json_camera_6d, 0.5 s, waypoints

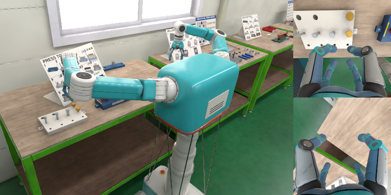R 208 -284 1599, -6 85 53, -59 -46 67, 94, tips 0 -53 123, 53 0 123, 0 54 123, -54 0 123. L -386 -5 1194, -7 84 53, 9 -53 85, 36, tips 0 25 123, 25 0 123, 0 -25 123, -25 0 123. Base. Camera 801, 7 -85 -53
{"right": {"position": [0.208, -0.284, 1.599], "rotation": [-0.808, 0.268, -0.525, -0.586, -0.460, 0.667], "gripper": 0.094, "thumb": [0.000, -0.053, 0.123], "index": [0.053, 0.000, 0.123], "middle": [0.000, 0.054, 0.123], "ring": [-0.054, 0.000, 0.123]}, "left": {"position": [-0.386, -0.005, 1.194], "rotation": [-0.994, -0.106, 0.040, 0.090, -0.527, 0.845], "gripper": 0.036, "thumb": [0.000, 0.025, 0.123], "index": [0.025, 0.000, 0.123], "middle": [0.000, -0.025, 0.123], "ring": [-0.025, 0.000, 0.123]}, "base": [0.000, 0.000, 0.000]}

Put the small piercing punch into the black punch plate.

{"right": {"position": [0.207, -0.285, 1.599], "rotation": [-0.808, 0.269, -0.525, -0.587, -0.458, 0.668], "gripper": 0.093, "thumb": [0.000, -0.054, 0.123], "index": [0.054, 0.000, 0.123], "middle": [0.000, 0.054, 0.123], "ring": [-0.054, 0.000, 0.123]}, "left": {"position": [-0.505, 0.064, 1.156], "rotation": [-0.994, -0.107, 0.029, 0.082, -0.526, 0.846], "gripper": 0.036, "thumb": [0.000, 0.025, 0.123], "index": [0.025, 0.000, 0.123], "middle": [0.000, -0.025, 0.123], "ring": [-0.025, 0.000, 0.123]}, "base": [0.000, 0.000, 0.001]}
